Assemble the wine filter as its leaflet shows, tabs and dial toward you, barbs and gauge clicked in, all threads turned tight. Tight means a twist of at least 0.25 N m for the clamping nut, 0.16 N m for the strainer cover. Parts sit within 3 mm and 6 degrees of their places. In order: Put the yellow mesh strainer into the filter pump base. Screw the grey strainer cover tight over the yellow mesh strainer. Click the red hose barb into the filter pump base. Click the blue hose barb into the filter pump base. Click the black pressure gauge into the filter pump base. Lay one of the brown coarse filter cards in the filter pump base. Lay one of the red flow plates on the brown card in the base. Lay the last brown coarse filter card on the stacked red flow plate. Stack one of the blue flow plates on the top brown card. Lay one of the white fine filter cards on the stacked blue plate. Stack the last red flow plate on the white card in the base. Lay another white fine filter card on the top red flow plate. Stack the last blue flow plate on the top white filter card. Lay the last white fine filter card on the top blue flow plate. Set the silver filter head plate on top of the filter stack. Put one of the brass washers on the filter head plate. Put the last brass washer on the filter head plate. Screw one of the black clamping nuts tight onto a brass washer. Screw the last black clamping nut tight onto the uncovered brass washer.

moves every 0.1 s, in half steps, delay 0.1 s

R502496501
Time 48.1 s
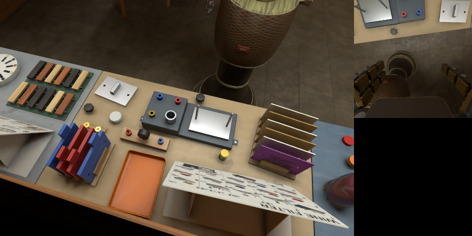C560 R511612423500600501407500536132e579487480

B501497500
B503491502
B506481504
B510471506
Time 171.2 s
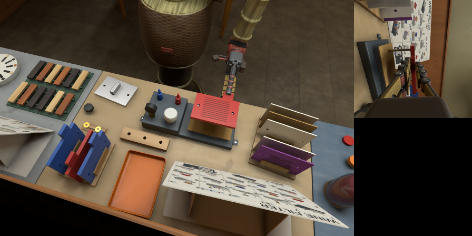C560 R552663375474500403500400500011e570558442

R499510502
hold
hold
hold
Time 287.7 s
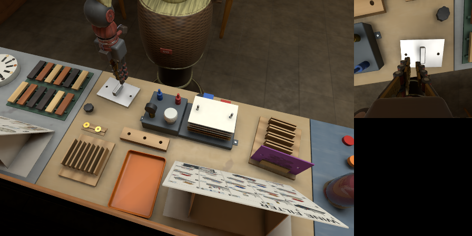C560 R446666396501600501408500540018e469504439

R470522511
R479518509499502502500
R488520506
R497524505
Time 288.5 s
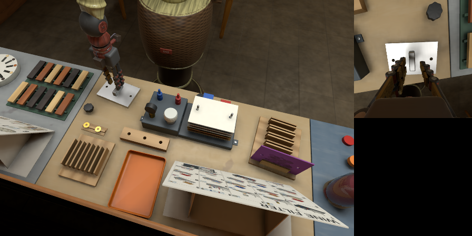C560 R438677398500600500409500541036e461511435

hold
hold
hold
R503516502
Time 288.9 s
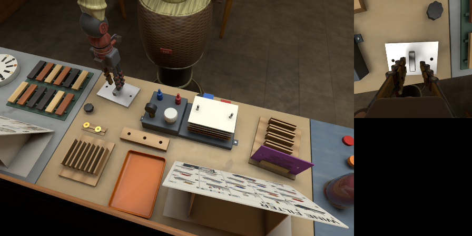C560 R438677398500600500409500541036e461512434

R503534502
R503542502
R500534500500500500500
R502518501
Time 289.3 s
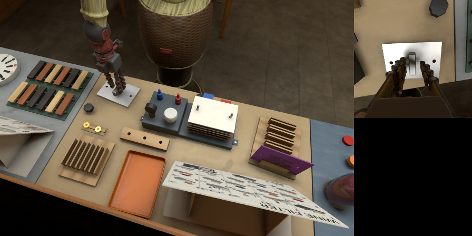C560 R439684398500600500409500541036e459516431

R502506504
hold
hold
hold
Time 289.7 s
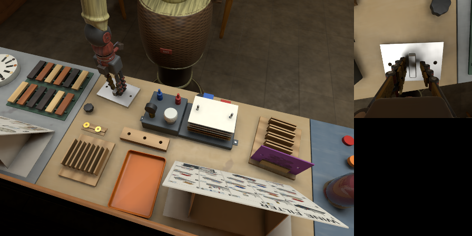C560 R439686398500600500409500541036e458518429

hold
R502496501500500500464
hold
hold
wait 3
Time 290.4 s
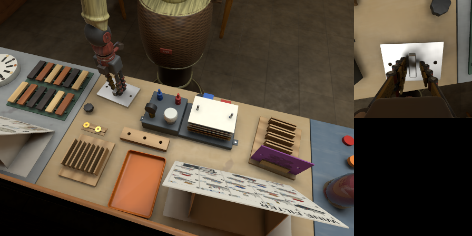C560 R439686398500600500409500541031e458518429

hold
hold
hold
hold
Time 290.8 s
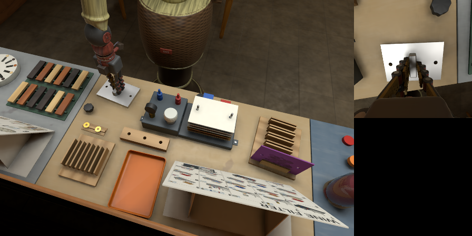C560 R439686398500600500409500541018e458518429

hold
hold
R502480501
R506450502500498500500
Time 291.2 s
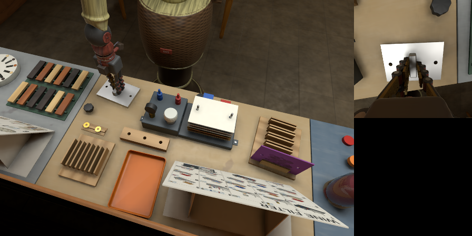C560 R439686398500600500409500541018e458518429

R516416499
R532390496500496500500
R551388490500494500500
R567398481500492500500
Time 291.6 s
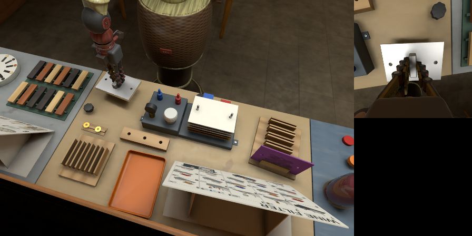C560 R443670398500600500408500539017e465508437

R581416472500492500500
R590428463500494500500
R597442461501496498500
R601454459500494497500
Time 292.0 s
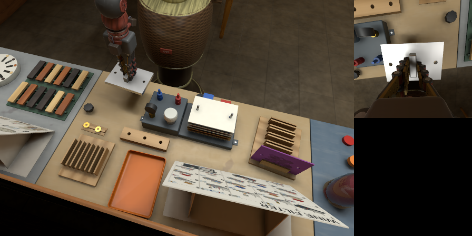C560 R459655392499600501406499535017e479498445

R605464457
R606470455498496499500
R607474453498496499500
R607476453500496497500
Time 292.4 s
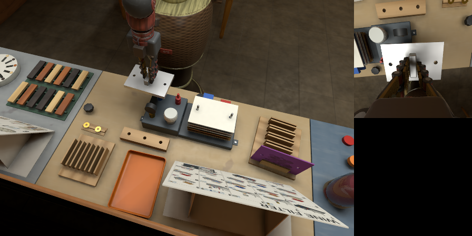C560 R480649383499600501405499532017e490495445

R606478455500496497500
R605478452
R605480452498496499500
R605480452
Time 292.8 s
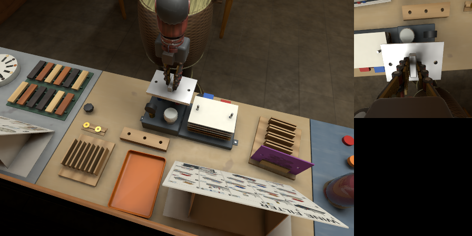C560 R501646373499600501405499530017e500496442

R605482452500498497500
R605482449500498497500
R601482451
R597484454498498499500
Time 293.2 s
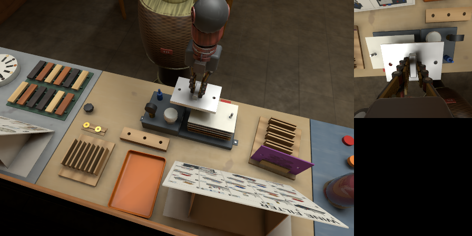C560 R522644363499600502404499528017e509500437

R580494464
R555508475
R526520487
R508526496
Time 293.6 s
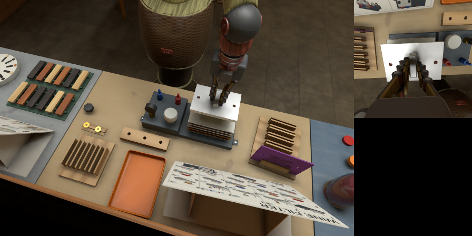C560 R537645356499600501404499527017e517504432

R502520501
R499506502
R499494502
hold
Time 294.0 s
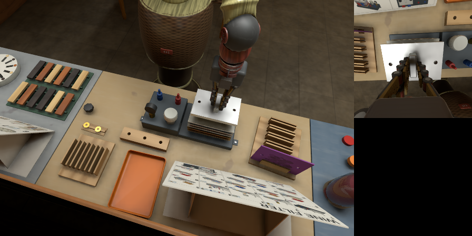C560 R537650355499600501404499527017e518507429

hold
hold
R499492502
hold
hold
R496492502
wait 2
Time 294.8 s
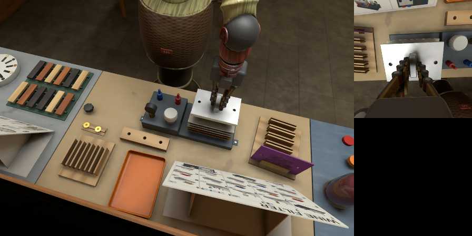C560 R537650355499600501404499527017e518507429

hold
hold
R498496503498500499500
R498500503497500500500
R498504503497500500500
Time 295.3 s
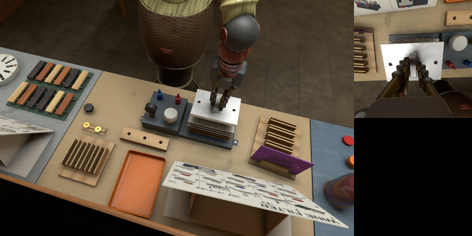C560 R537650355500600501404499527017e518507429

R498504503
R498506503
R499504502
R499504502
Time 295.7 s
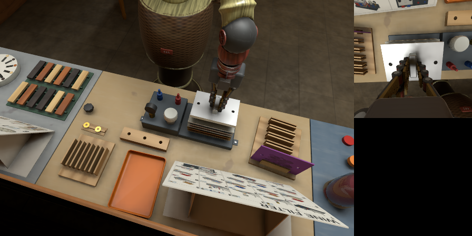C560 R537653355499600500404499527017e518508428

R498504503
R498504503
R498504503
R498504503
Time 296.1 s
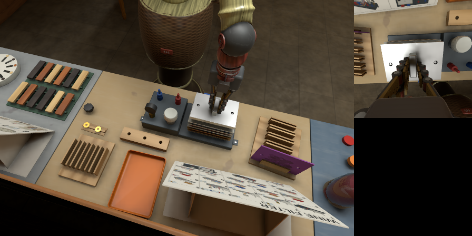C560 R537655355499600500404500527017e519509427

R499506504
R499504502
R499504502
R499502502
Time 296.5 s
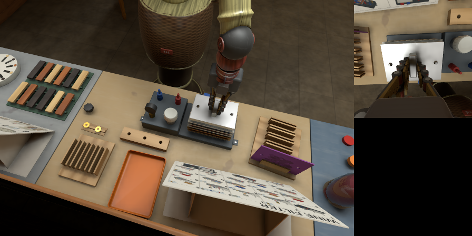C560 R537658355499600500404499527017e519510425

R498504503
R498502503
R498492503
hold
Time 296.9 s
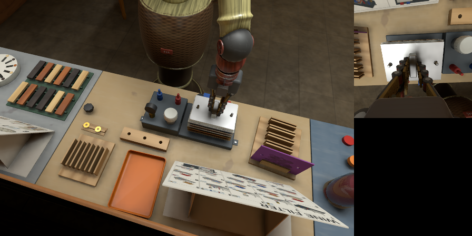C560 R537659355499600500404499527017e519511424

hold
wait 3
R499496502500500500521
hold
hold
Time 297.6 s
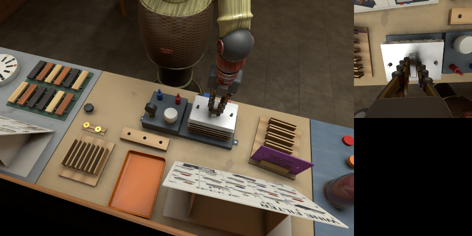C560 R537659355499600500404499527017e519511425

hold
hold
hold
hold
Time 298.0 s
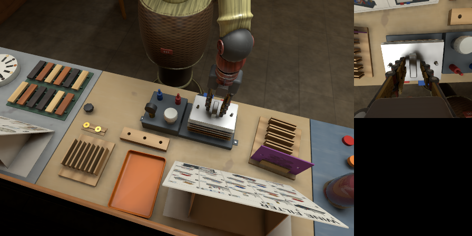C560 R537659355499600500404499527039e519511424

hold
R498494503
R498482503
R494468501498496499500
R476448495498486499500
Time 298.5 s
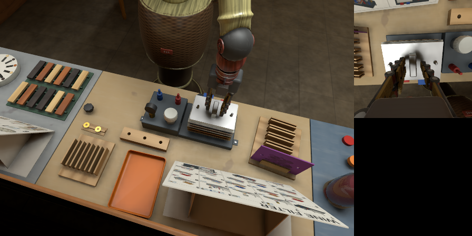C560 R537657355499600500404499527039e519511425

R448440490500474500500
R407454486500464500500
R374478484500460500500
R357498487502460501500
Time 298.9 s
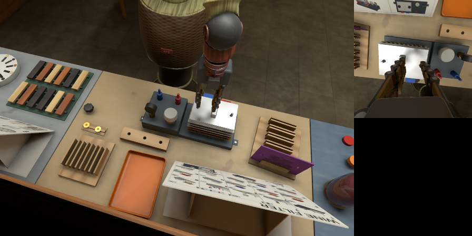C560 R524648353500600499400500508039e513506429

R356506486500464503500
R359512488499466502500
R359516491499468502500
R358518492499466502500
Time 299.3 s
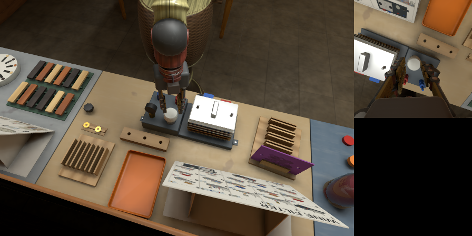C560 R495650349501600500402501482039e499507427

R358522492500466503500
R358526492498464503500
R360532496498460503500
R361538502498454503500
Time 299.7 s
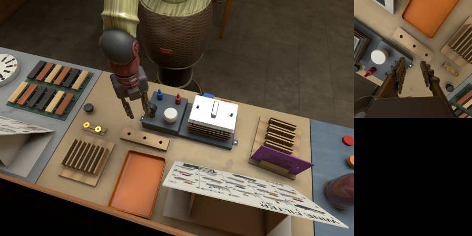C560 R466655348501600500409501459039e485512423

R364546504500448503500
R368556509500442503500
R376564512498440503500
R392568517498442503500
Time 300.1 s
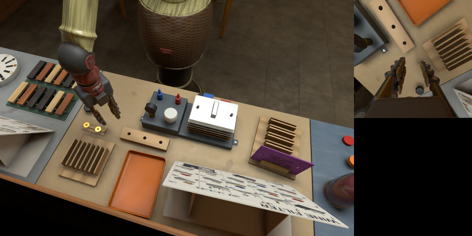C560 R439666349501600501431501428039e470521419

R416566519498448503500
R450560511499466502500
R481548506
R500526500500496503500
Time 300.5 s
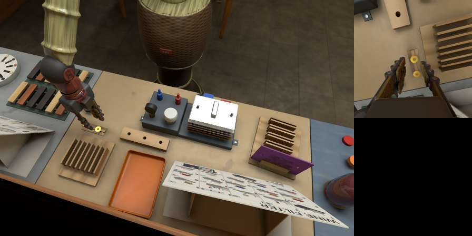C560 R424679352502600500455501411039e458531416

hold
hold
hold
hold
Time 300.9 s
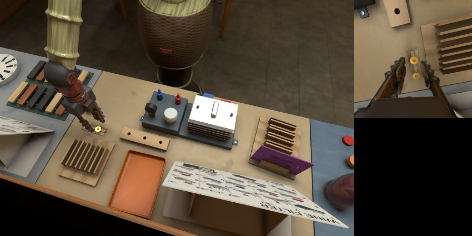C560 R424681352500600501456501410039e457533415

hold
R502498501
hold
R504498501
hold
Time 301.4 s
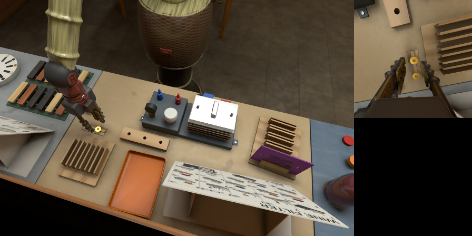C560 R424682352500600501456501410039e457533414

hold
hold
R501512498497502500500
R501528496
R501538498
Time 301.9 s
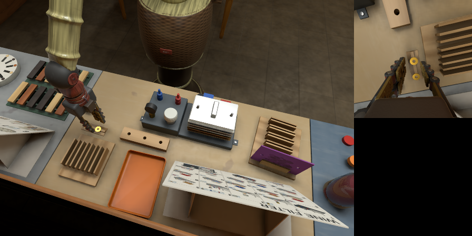C560 R425682351500600500455500411039e457534414

R500530497
R500516503
hold
hold
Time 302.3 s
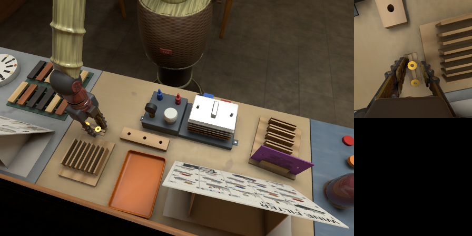C560 R425689350500600500455500411039e456539412

hold
R502498501
hold
hold
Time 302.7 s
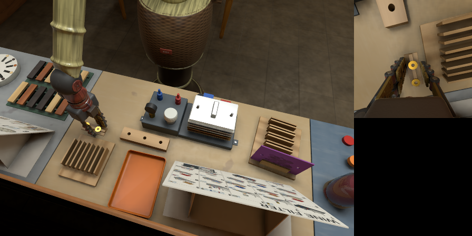C560 R425689351500600499455500411039e456539412

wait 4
R500496503
hold
hold
hold
R502496501500500500480
hold
hold
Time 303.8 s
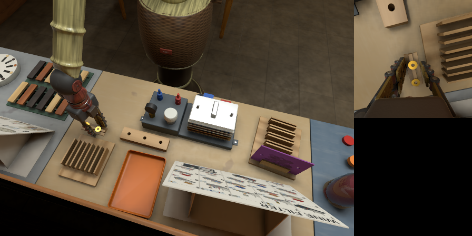C560 R424689351500600500455500411039e456539412

hold
hold
hold
hold
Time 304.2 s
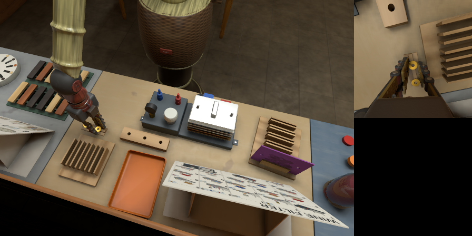C560 R424689351500600500455500411022e456539412

hold
R508480503500504500500
R518454503500508500500
R534426504500516500500
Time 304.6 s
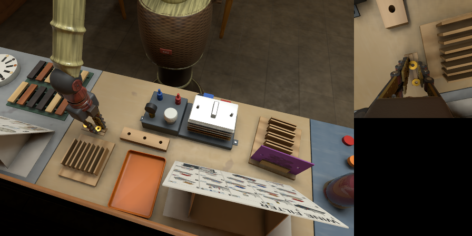C560 R425687351500600500453500412021e457538412

R553412505500524500500
R570408508500530500500
R580412508500532500500
R587422513501534498500
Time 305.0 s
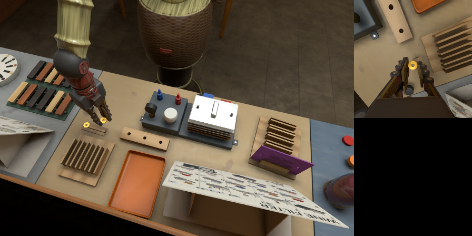C560 R436670352499600499439499421021e465525418

R591430513501536498500
R597440515501538498500
R602448519501538498500
R609460523501538498500
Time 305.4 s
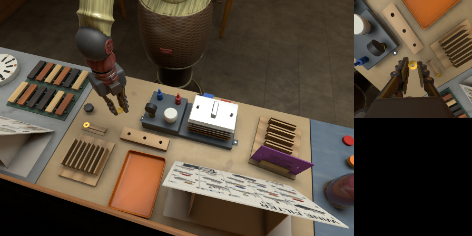C560 R455657354499600499421498439021e477513425

R610472524501536498500
R611480523501536498500
R611484520501538498500
R613486517500538497500
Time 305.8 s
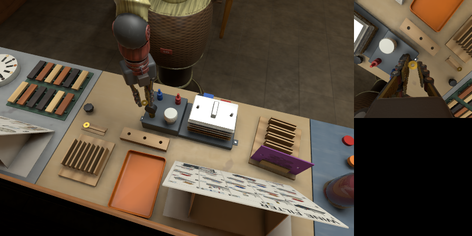C560 R477652358498600499408498461021e489506430

R613488514500538497500
R612488511500538497500
R613490507500540497500
R612490501500540497500
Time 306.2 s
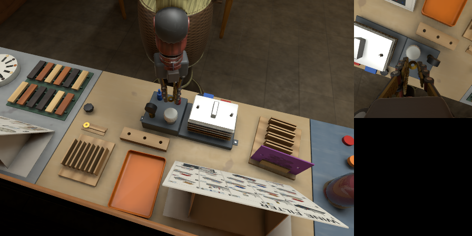C560 R500650360498600499401498487021e500503433

R606492497501538496500
R587500495501530496500
R557516496501520498500
R528528498501510498500
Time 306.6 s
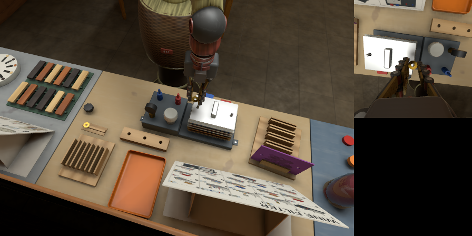C560 R520650360498600500401498511021e509504433

R510532500500504497500
R500524503
R498510503
hold
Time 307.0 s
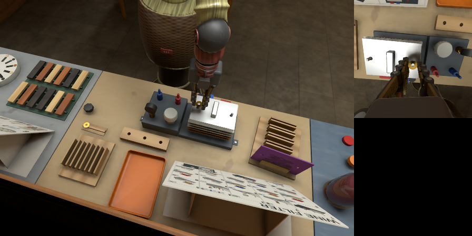C560 R522656359499600500401499514021e511507430

hold
hold
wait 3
R496496502
hold
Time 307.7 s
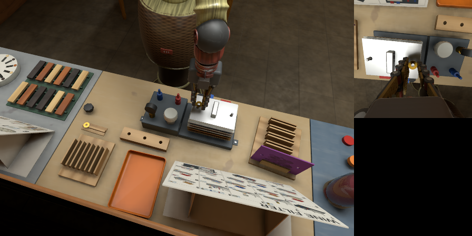C560 R522656359499600500401499514021e511508429

hold
hold
R498500503
R499504504
R498508506
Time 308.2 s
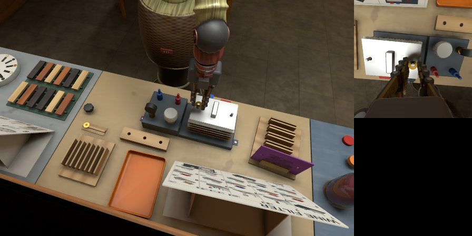C560 R522656359499600500401499514021e511508429

R499508504
R498510503
R499508502
R499508502
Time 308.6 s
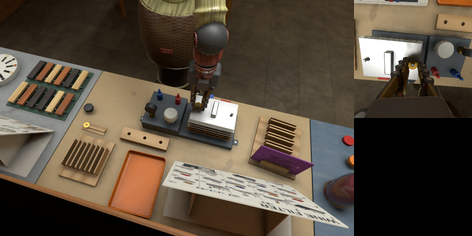C560 R522658359499600500401499514021e512509428

R499508502
R498508503
R498506503
R498496503
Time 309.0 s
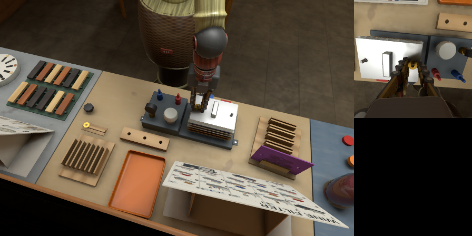C560 R522661359499600500401499514021e512510427

hold
R499496502
hold
hold
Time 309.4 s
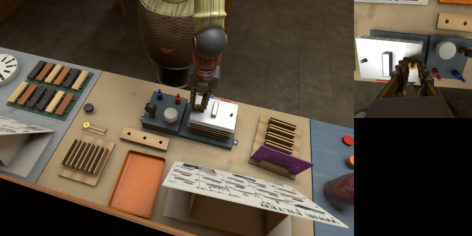C560 R522661359499600500401499514021e512510427

hold
hold
R499496502500500500517
hold
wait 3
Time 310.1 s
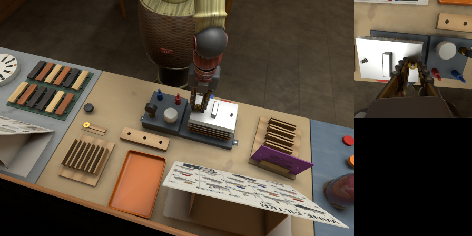C560 R522661359499600500401499514024e512510427

R498498503
hold
hold
hold
R498488503
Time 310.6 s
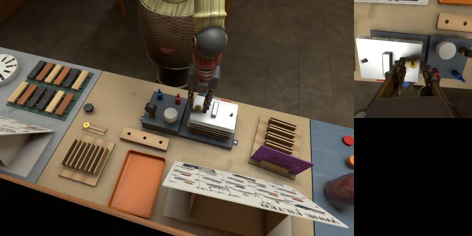C560 R522661359499600500401499514038e512510427

R498476503
R484454501499486502500
R466440500500466500500
R425448495500454500500
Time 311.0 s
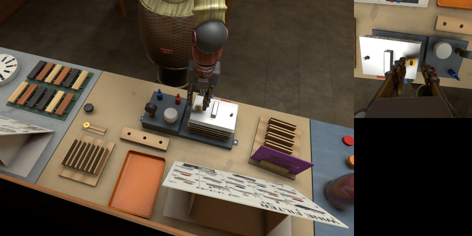C560 R520655359499600500400499508039e511508429

R386470495500454500500
R361492495500458500500
R359502495500464500500
R360508496499468502500
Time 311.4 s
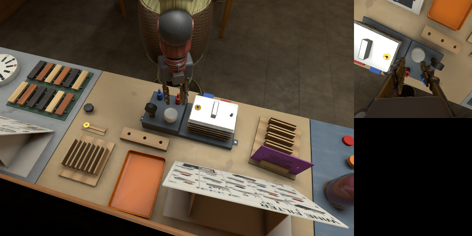C560 R497650358500600500403500477038e501505432

R360512496500470503500
R360516496500470503500
R360520496499470502500
R360524496498470503500
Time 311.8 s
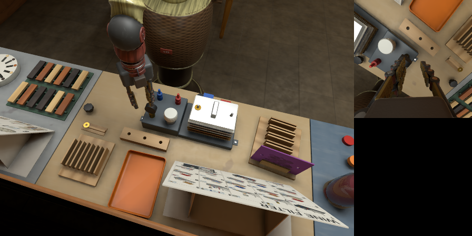C560 R470653357501600500410501456038e487508430

R362530497498470503500
R365538497500468503500
R365544497500468503500
R369552495498466503500
